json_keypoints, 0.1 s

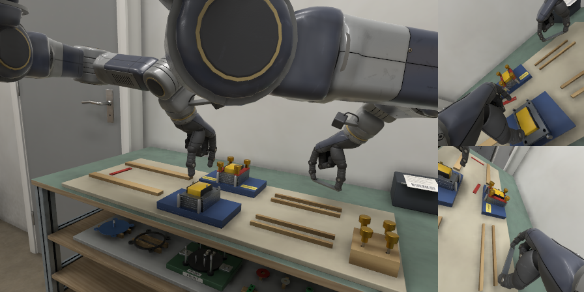R 593 -261 87, 0 -1 -100, 55 84 -1, 43, tips 15 8 125, 16 86 125, 7 45 62, -10 42 56, -22 41 51. L 412 4 121, 0 0 -100, -100 2 0, 46, tips 16 -5 124, 15 -88 126, 6 -44 74, -10 -40 66, -22 -39 60. Base. Camera -157 -336 329, 86 45 -23, 47 -88 4
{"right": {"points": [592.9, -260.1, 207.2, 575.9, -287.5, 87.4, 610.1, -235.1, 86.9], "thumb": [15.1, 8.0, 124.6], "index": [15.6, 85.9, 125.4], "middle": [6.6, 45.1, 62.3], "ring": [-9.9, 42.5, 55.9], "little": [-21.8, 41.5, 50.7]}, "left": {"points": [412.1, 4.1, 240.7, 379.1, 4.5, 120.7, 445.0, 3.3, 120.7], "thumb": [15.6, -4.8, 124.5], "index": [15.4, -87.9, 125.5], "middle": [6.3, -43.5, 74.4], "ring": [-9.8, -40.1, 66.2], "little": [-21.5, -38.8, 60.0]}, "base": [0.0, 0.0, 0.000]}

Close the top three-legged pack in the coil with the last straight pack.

{"right": {"points": [565.2, -214.2, 224.1, 549.2, -233.6, 104.3, 580.7, -198.0, 103.8], "thumb": [16.0, 29.1, 122.3], "index": [16.9, 63.6, 123.0], "middle": [6.6, 45.2, 62.2], "ring": [-10.0, 42.7, 55.9], "little": [-21.4, 41.5, 50.5]}, "left": {"points": [426.1, 62.9, 235.8, 393.2, 63.5, 115.8, 458.9, 62.1, 115.8], "thumb": [15.5, -4.8, 124.5], "index": [15.4, -88.1, 125.5], "middle": [6.4, -43.5, 74.7], "ring": [-9.6, -40.1, 66.3], "little": [-21.3, -38.8, 60.2]}, "base": [0.0, 0.2, 0.000]}
